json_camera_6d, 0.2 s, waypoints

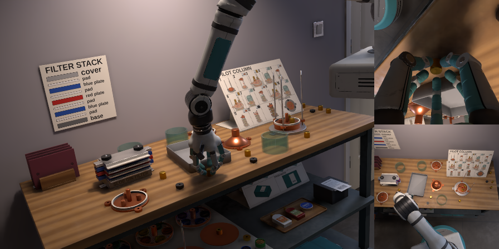R 73 146 1199, 16 86 49, -45 -38 81, 32, tips 0 -24 146, 22 -7 146, 14 19 147, -14 19 146, -22 -7 147. Base. Camera 515, -12 -95 -28
{"arm": {"position": [0.073, 0.146, 1.199], "rotation": [-0.877, 0.351, -0.329, -0.454, -0.377, 0.808], "gripper": 0.032, "thumb": [0.000, -0.024, 0.146], "index": [0.022, -0.007, 0.146], "middle": [0.014, 0.019, 0.147], "ring": [-0.014, 0.019, 0.146], "little": [-0.022, -0.007, 0.147]}, "base": [0.000, 0.000, 0.000]}

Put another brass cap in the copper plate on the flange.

{"arm": {"position": [0.075, 0.153, 1.204], "rotation": [-0.877, 0.350, -0.330, -0.454, -0.378, 0.807], "gripper": 0.032, "thumb": [0.000, -0.024, 0.146], "index": [0.022, -0.007, 0.146], "middle": [0.013, 0.018, 0.146], "ring": [-0.013, 0.019, 0.146], "little": [-0.022, -0.007, 0.146]}, "base": [0.000, 0.000, 0.000]}
